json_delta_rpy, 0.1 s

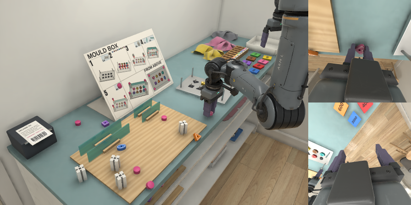R 619 -169 197, 0 0 -100, 0 -100 0, 94. L 351 259 24, 0 0 -100, 55 -83 0, 28. Base. Camera -431 673 655, 81 -18 -57, -21 -98 1

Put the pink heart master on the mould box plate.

{"left": {"position": {"x": 17.5, "y": -2.0, "z": 12.1}, "rotation": {"roll": 0.1, "pitch": -0.1, "yaw": 0.5}, "grip": 0.00}}
